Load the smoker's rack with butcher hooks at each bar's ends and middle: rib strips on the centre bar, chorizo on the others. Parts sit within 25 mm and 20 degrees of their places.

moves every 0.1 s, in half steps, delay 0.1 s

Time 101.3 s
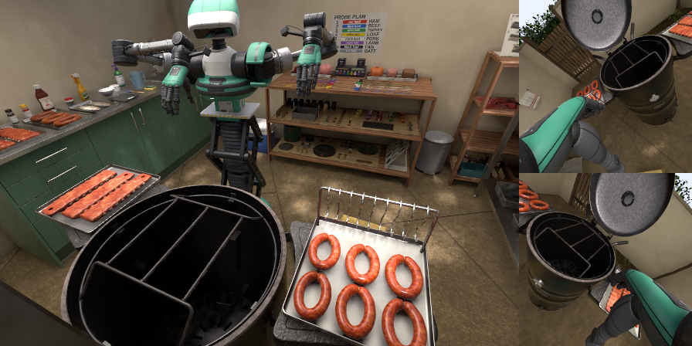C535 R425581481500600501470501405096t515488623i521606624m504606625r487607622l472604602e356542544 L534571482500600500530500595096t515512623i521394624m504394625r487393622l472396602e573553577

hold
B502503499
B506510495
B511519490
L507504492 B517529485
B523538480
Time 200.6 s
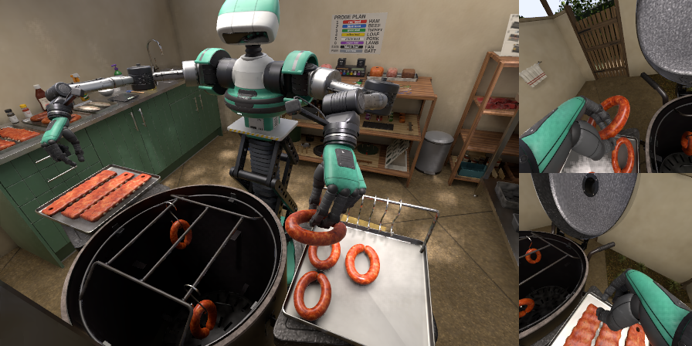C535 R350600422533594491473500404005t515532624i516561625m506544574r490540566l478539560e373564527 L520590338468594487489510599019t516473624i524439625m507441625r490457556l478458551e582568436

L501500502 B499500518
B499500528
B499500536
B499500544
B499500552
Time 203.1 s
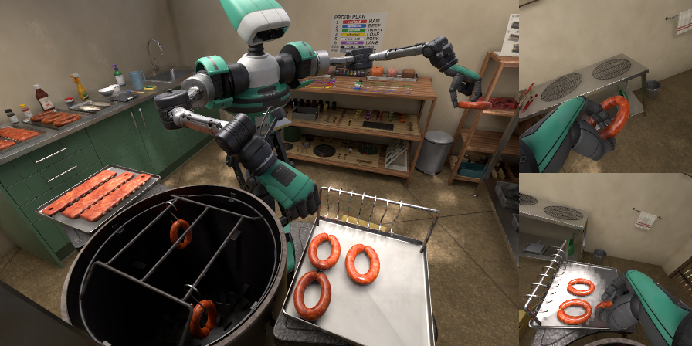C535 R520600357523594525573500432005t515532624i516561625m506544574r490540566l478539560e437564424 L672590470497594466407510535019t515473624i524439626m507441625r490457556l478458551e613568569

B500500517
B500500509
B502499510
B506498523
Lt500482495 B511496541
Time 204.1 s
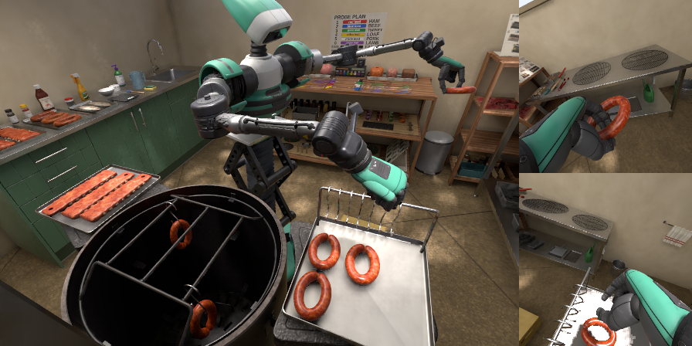C535 R565600361516594530588500452005t515532624i516561625m506544574r490540566l478539560e467564407 L685590508505594467401509511018t514473624i524439626m507440626r490457556l478458551e602568591

R494496501 B505499518
hold
hold
hold
hold
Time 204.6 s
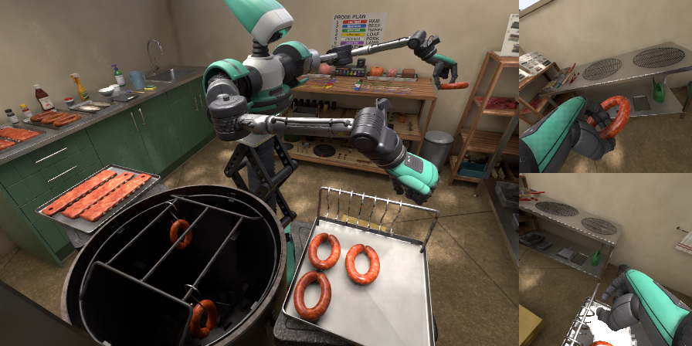C535 R577600364514594531591500459005t515532624i516561625m506544574r490540566l478539560e477564403 L686590519508594467401510504018t514473624i524439626m507440626r490457556l478458551e599568596

hold
hold
hold
hold
R498510501
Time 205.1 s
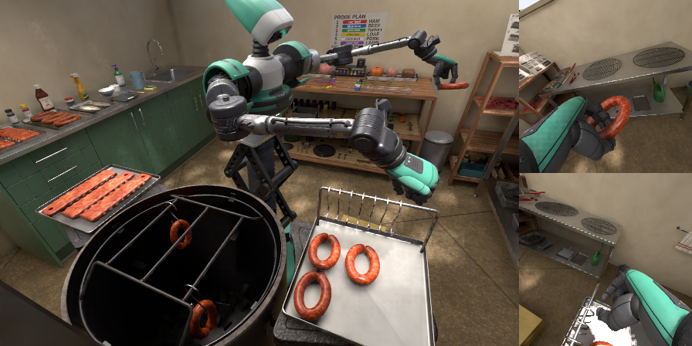C535 R577600364514594531591500459005t515532624i516561625m506544574r490540566l478539560e477564403 L686590519508594467401509504018t514473624i524439626m507440626r490457556l478458551e599568595

R500522500500498500500
R503540501
R504550502498496501500
R503554510
R505548513
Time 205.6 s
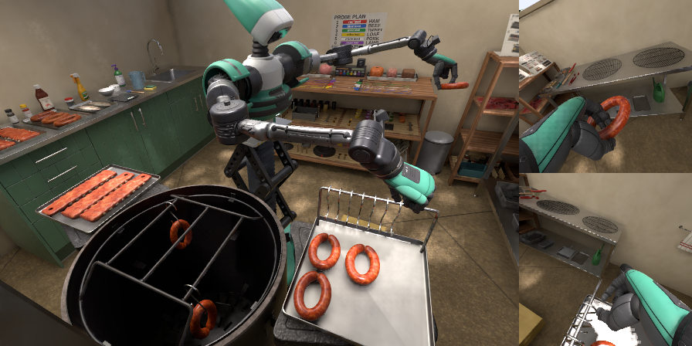C535 R577607364513594531592500460005t515532624i516561625m506544574r490540566l478539560e477567403 L686590519508594467401510504018t514473624i524439626m507440626r490457556l478458551e599568595

R504536511 Lt502482495
R502520508
R500508504
hold
R499500498
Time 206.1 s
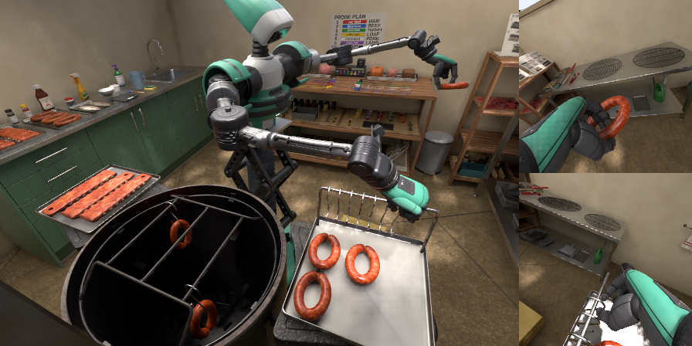C535 R578615367513594531592500461005t515532624i516561625m506544574r490540566l478539560e477570403 L686590519508594467401510504018t515473624i524439626m507441626r490457556l478458551e599568595

Rt500502500i500499500
Rt500504500i500497500
hold
Rt500503500i500497500
Rt500503500i501497500
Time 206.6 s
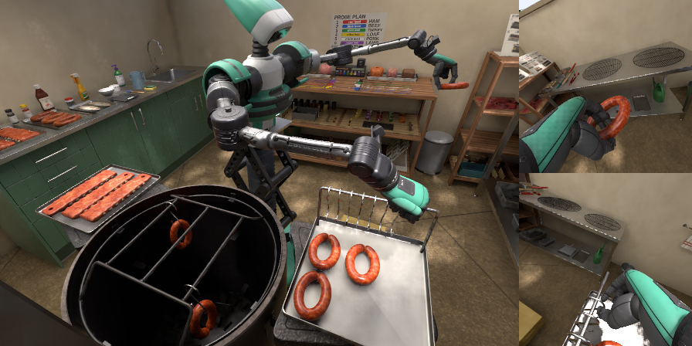C535 R578615367513594531592500461001t515535624i516559625m506543574r490540566l478539560e477570403 L686590519508594467401510504018t515473624i524439626m507441626r490457556l478458551e599568595

Rt500503500i501497500
Rt499503500i500496500
Rt500503500
Rt500503500i500496500
Rt500504500i500496500
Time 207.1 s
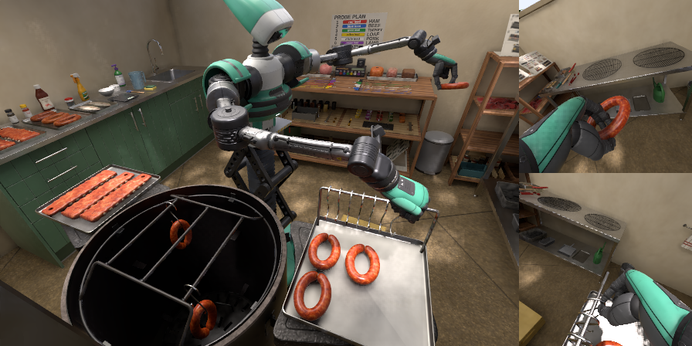C535 R578615367513594531592500461000t515539624i516554625m506543574r490540566l478539560e477570403 L686590519508594467401510504018t515473624i524439626m507441626r490457556l478458551e599568595

Rt500500499i500498500
Rt500505498i501494498m500500499r500500499l501500499
Rt500506498m500500497r500500497l501500497
Ri501495499
Rt501509499i501496499m500500497r500500497l500500497
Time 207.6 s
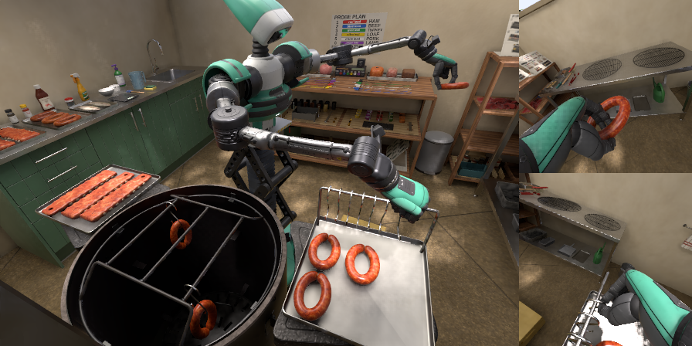C535 R578615367513594531592500461000t515539624i517549625m506544573r490540565l479539559e477570403 L686590519508594467401510504018t515473624i524439626m507441626r490457556l478458551e599568595

Rt501509498i501495498m500500497r500500497l500500498
Rm500500497l500501498
Rt501508498m500500497r500501498l500501498
R500496500m500500497r500501498
R499488498t501508498i501492498m500501498l500501498
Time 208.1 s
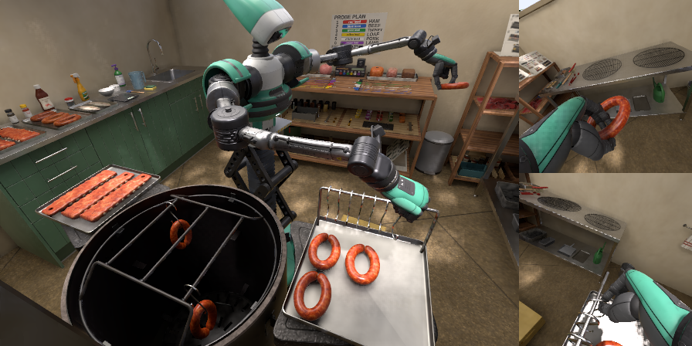C535 R578615367513594531592500461000t515542625i517551625m506544568r490540561l479540555e477570403 L686590519508594467401510504018t515473624i524439626m507441626r490457556l478458551e599568595

R498476497t501508497r500501498
R495464496t501508497i501491497m500501499
R493452492t501507498i501493498m500500499
R492446486e505474501
R490442483m500499501
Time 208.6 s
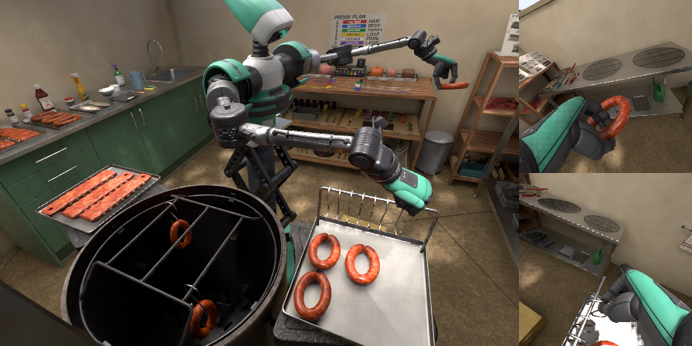C535 R578609365513594531592500460000t515541625i517550625m506545565r490542558l478541553e477568403 L686590519508594467401510504018t515473624i524439626m507441626r490457556l478458551e599568595

R486440480498500501500r500500501 L497498499
R482438480497500502500l500500501 L490500494498506501500
R478432482495502503500 L480498489495512503500
R476428491492500502500 L462498478492522507500
R476426502490498503500 L444500467488534511500
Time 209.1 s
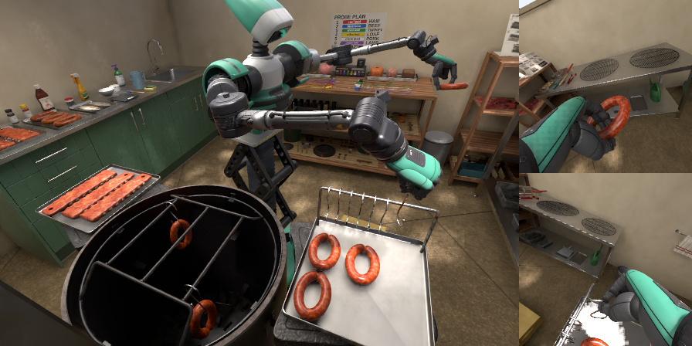C535 R574593360512595529592500460000t515541625i517551626m506544566r490541559l478541554e478561403 L684590517505594465401509508018t515473624i524439626m507441626r490457556l478458551e598567596

R477428520490492503500 L427500454484546516500
R482434536491486505500e483468503 L419500447480554518500
R485446555495476503500t501508497e479474503 L414500443479560519500
R490462570497468502500t501509497i501492497r500500499l501500499 L416502442479562519500t503482495
R493474587498460501500t501510497i501490497m500501499r499501498 L419502443479562519500
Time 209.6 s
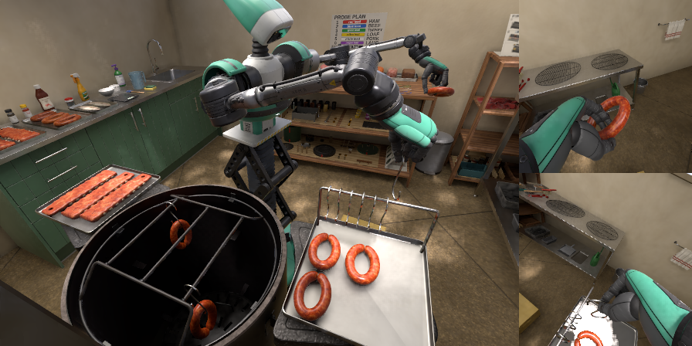C535 R569575367507597522595500469000t515541625i517551626m506544566r490541559l478541554e473554404 L665591506476587457412499547018t515473624i524439626m507441626r490457556l478458551e597569598

R492482599498452501500t502511496i502489496m500501498l500500498 L419504443478562522500
R491486609500446500500t502512496i502488496r500501498l500501498 L419504443478562522500
R492486615500442500500t502514495i502488495m500500498r500501498 L420502442478562522500
R493488617500442500500 L419502440478562522500
R494488619500442500500t502515495i502488495e515496503 L417504440478562522500e523526420
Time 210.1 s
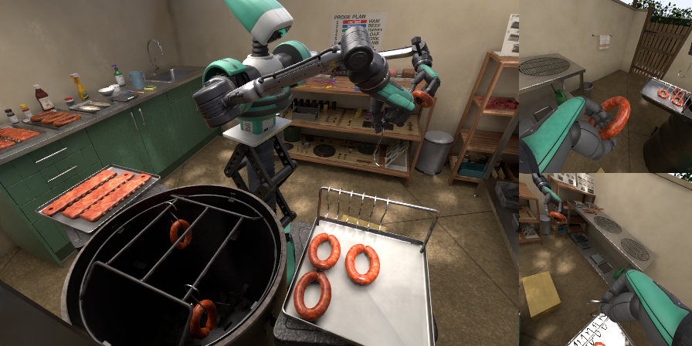C535 R566570392498598521599500512000t514541625i517550625m506545564r490543557l478542552e470554403 L642591491439571466450498586018t516473624i524439625m507441625r490457556l478458551e602574588

R494488619500442500500m500501499e521490504 L414506439479562519500
R494486619500440500500 L413504437479560519500t500482495
R494484619500442500500 L409504435480558521500
R493488617501444502500 L411506434481554520500
R495490611501448502500 L419504436486540515500
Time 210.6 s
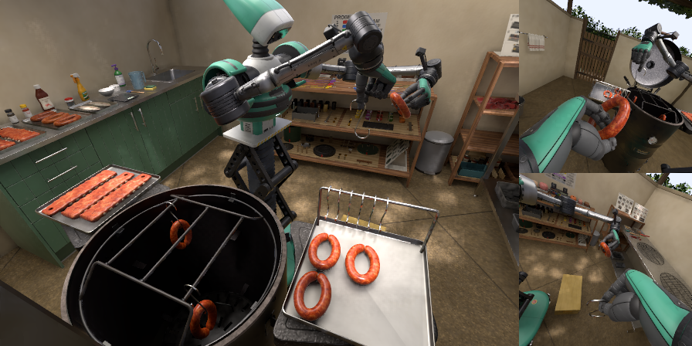C535 R564567422488598516580500560000t514542625i517551625m506546563r490543556l478542551e476553404 L618592476416554495501511599018t516473624i524439625m507441625r490457556l478458551e606582564

R499492602501454502500 L430500439492526509500e492510433
R507494588502462499500 L439500443494516506500e492504447
R513498575502470499500 L447498445497510502500e491502457
R520502555500480500500 L458500451498504501500e492504466
R525504539500488500500 L469498462e494502478
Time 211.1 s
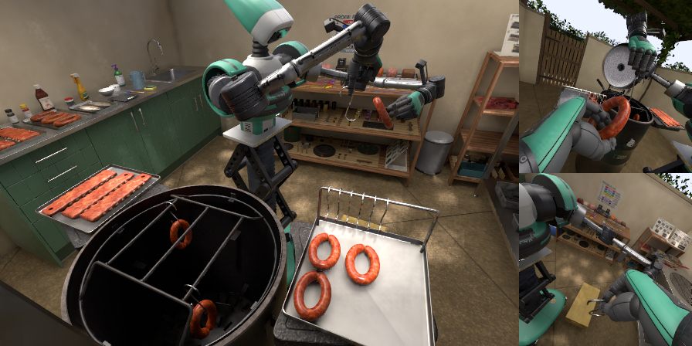C535 R565565447483598510552500586000t514542625i517551625m506546563r490543556l478542551e488552407 L600592461412547512524520595018t516473624i524440625m507441625r490457556l478458551e604585546

R524504525500494500500 L483498478
R521504516
R512504509
R507502505502500499500
hold
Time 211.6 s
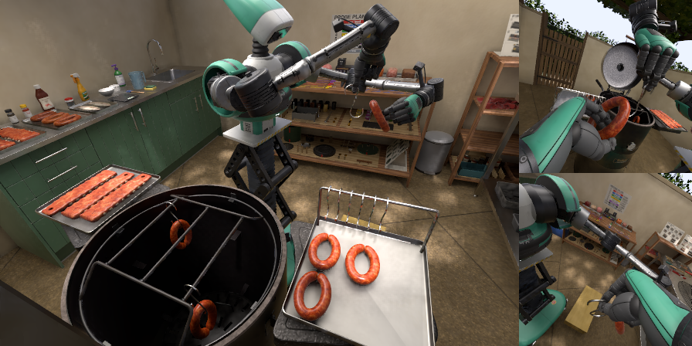C535 R570566453482598509546500589000t514542625i517551625m506546563r490543556l478542551e495551411 L596592455412546513524520595018t516473624i524440625m507441625r490457556l478458551e603585543

hold
Lt499482495m499508496
hold
hold
hold
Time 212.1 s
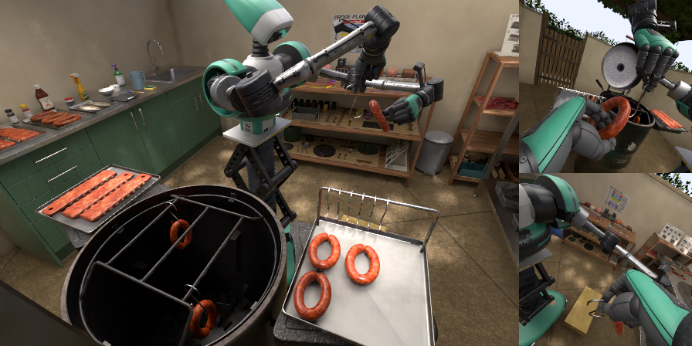C535 R571566453482598510546500589000t514542625i517551625m506546563r490543556l478542551e496552411 L596592455412547512524520595018t514473624i524440625m506441625r490457556l478458551e603585543

hold
hold
hold
L489496502501498502500
L479494503500496504500
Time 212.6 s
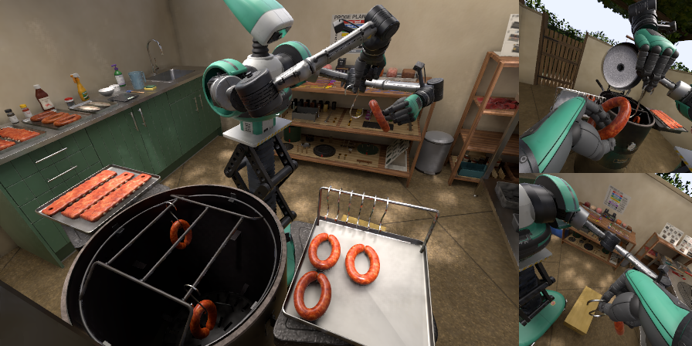C535 R571566453482598510546500589000t514542625i517551625m506546563r490543556l478542551e496552411 L596592455412547512524520595018t514473624i524440625m506441625r490457556l478458551e603585543

L466492506500496504500
L459492505500496504500
L457502506
L460514507
L472524507
